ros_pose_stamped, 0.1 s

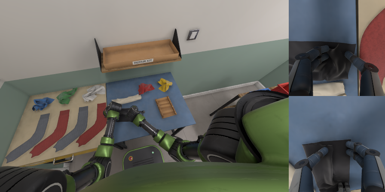R 433 -14 798, 0 0 -100, -98 20 0, 45, tips 0 -31 145, 12 31 147, -12 31 147. L 463 173 798, 0 -2 -100, 29 96 -2, 40, tips 0 29 145, 12 -28 147, -12 -28 147. Base. Camera 99 -16 1669, 51 -12 -85, -23 -97 0
right_pose: {position: {x: 0.4331, y: -0.0137, z: 0.7982}, orientation: {x: -0.633, y: 0.774, z: 0.000, w: 0.000}}
right_gripper: {position: 0.0454}
right_thumb: {thumb_x: 0.0000, thumb_y: -0.0314, thumb_z: 0.1455}
right_index: {index_x: 0.0115, index_y: 0.0308, index_z: 0.1466}
right_middle: {middle_x: -0.0115, middle_y: 0.0313, middle_z: 0.1470}
left_pose: {position: {x: 0.4629, y: 0.1727, z: 0.7978}, orientation: {x: -0.144, y: -0.989, z: 0.008, w: 0.000}}
left_gripper: {position: 0.0400}
left_thumb: {thumb_x: 0.0000, thumb_y: 0.0290, thumb_z: 0.1454}
left_index: {index_x: 0.0115, index_y: -0.0279, index_z: 0.1466}
left_middle: {middle_x: -0.0115, middle_y: -0.0281, middle_z: 0.1467}
base: {forward: 0.0000, left: 0.0000, turn_left: 0.000}

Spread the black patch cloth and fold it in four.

right_pose: {position: {x: 0.4304, y: -0.0128, z: 0.7975}, orientation: {x: -0.633, y: 0.774, z: 0.001, w: -0.001}}
right_gripper: {position: 0.0517}
right_thumb: {thumb_x: 0.0000, thumb_y: -0.0364, thumb_z: 0.1455}
right_index: {index_x: 0.0115, index_y: 0.0327, index_z: 0.1472}
right_middle: {middle_x: -0.0115, middle_y: 0.0333, middle_z: 0.1471}
left_pose: {position: {x: 0.4631, y: 0.1727, z: 0.7975}, orientation: {x: -0.144, y: -0.990, z: 0.008, w: 0.001}}
left_gripper: {position: 0.0407}
left_thumb: {thumb_x: 0.0000, thumb_y: 0.0296, thumb_z: 0.1459}
left_index: {index_x: 0.0115, index_y: -0.0282, index_z: 0.1466}
left_middle: {middle_x: -0.0115, middle_y: -0.0286, middle_z: 0.1471}
base: {forward: -0.0001, left: 0.0001, turn_left: 0.000}
